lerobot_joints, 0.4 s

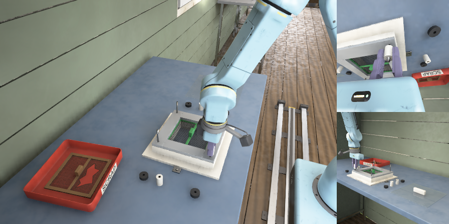R joints 11 25 16 132 -24 28 13, 424 19 77, -1 0 -100, 0 100 0, 18. Torso joints 487. Base. Camera 337 546 585, 31 -75 -58, -92 -38 0
{"j1.pos": 10.6, "j2.pos": 25.4, "j3.pos": 16.5, "j4.pos": 132.4, "j5.pos": -24.1, "j6.pos": 28.3, "j7.pos": 12.8, "grip.pos": 24, "t1.pos": 487.4, "forward.pos": 0.0, "left.pos": 0.0, "turn_left.pos": 0.0}

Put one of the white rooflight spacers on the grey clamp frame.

{"j1.pos": 9.5, "j2.pos": 26.8, "j3.pos": 15.3, "j4.pos": 132.7, "j5.pos": -24.6, "j6.pos": 26.2, "j7.pos": 14.3, "grip.pos": 0, "t1.pos": 487.5, "forward.pos": 0.0, "left.pos": -0.1, "turn_left.pos": 0.0}
